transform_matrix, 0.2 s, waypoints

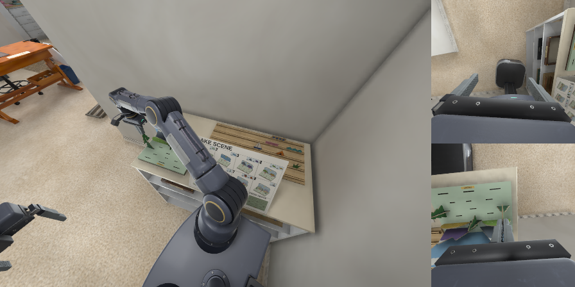R 657 -310 996, 0 0 -100, 98 21 0, 2. L 420 150 1153, 0 0 -100, 0 -100 0, 110. Base. Head -58 52. Camera 14 -64 1589, 33 -53 -79, -85 -53 0
right matrix: -0.209 0.978 -0.003 0.657 0.978 0.209 -0.002 -0.310 -0.001 -0.003 -1.000 0.996; gripper: 0.002
left matrix: 1.000 0.000 -0.002 0.420 0.000 -1.000 0.001 0.150 -0.002 -0.001 -1.000 1.153; gripper: 0.110
base: 0.000 0.000 0.000
head: -1.010 0.901

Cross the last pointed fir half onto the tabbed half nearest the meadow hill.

right matrix: -0.209 0.978 -0.003 0.657 0.978 0.209 -0.002 -0.310 -0.001 -0.003 -1.000 0.985; gripper: 0.000
left matrix: 1.000 0.000 -0.001 0.420 0.000 -1.000 0.001 0.150 -0.001 -0.001 -1.000 1.153
